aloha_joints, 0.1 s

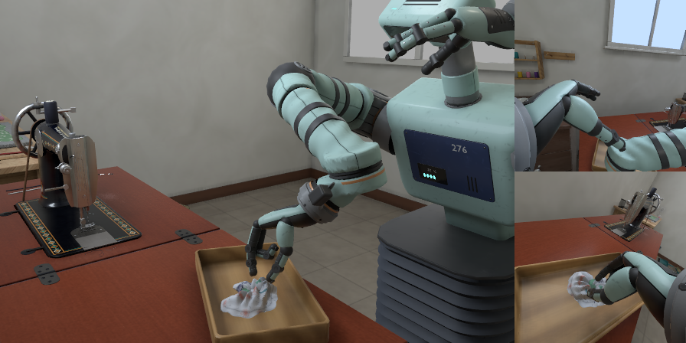R joints 131 21 -101 76 -140 116 -56, 640 27 56, 41 12 -90, 28 -96 0, 9, tips 13 24 104, 13 55 105, 5 36 62. L joints 83 85 -5 128 105 -80 117, 506 159 360, 31 -77 -56, -94 -17 -29, 81, tips 13 10 103, 18 -89 104, 3 -89 105. Torso joints 73. Camera 1015 551 390, -55 -79 -27, -82 58 -1
[1.451, 1.491, -0.079, 2.228, 1.827, -1.395, 2.034, 1.00, 0.013, 0.010, 0.103, 0.018, -0.089, 0.104, 0.003, -0.089, 0.105, 2.295, 0.365, -1.761, 1.334, -2.451, 2.026, -0.972, 0.11, 0.013, 0.024, 0.104, 0.013, 0.055, 0.105, 0.005, 0.036, 0.062, 0.073]

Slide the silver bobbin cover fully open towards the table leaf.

[1.451, 1.491, -0.080, 2.228, 1.826, -1.395, 2.034, 1.00, 0.013, 0.010, 0.103, 0.018, -0.089, 0.104, 0.003, -0.089, 0.105, 2.366, 0.409, -1.772, 1.332, -2.410, 2.055, -1.041, 0.12, 0.013, 0.023, 0.104, 0.013, 0.056, 0.105, 0.005, 0.036, 0.062, 0.073]
